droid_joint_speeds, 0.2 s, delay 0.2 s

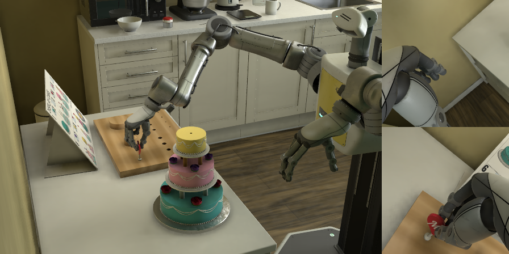R joints 100 50 -115 92 66 -36 74, 788 -171 88, 0 0 -100, 99 14 0, 1, tips 17 43 134, 25 61 135, 7 59 135, -10 43 69. L joints 83 119 -64 103 -71 69 -172, 463 500 344, 0 0 -100, -100 0 0, 104, tips 9 10 133, 25 -112 135, 6 -113 135, -11 -113 131. Torso joints 583. Base. Camera 956 1390 947, -20 -87 -45, -97 23 -1

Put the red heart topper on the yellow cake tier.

[0.11, 0.05, 0.03, 0.03, 0.18, -0.07, -0.13, 1.00, 0.000, 0.000, 0.000, 0.000, 0.000, 0.000, 0.002, -0.006, -0.001, 0.000, 0.000, -0.009, 0.00, 0.00, 0.00, 0.00, 0.00, 0.00, 0.00, 0.00, 0.000, 0.000, 0.000, 0.000, 0.000, 0.000, 0.000, 0.000, 0.000, 0.000, 0.000, 0.000, 0.000, 0.000, 0.000, 0.00]
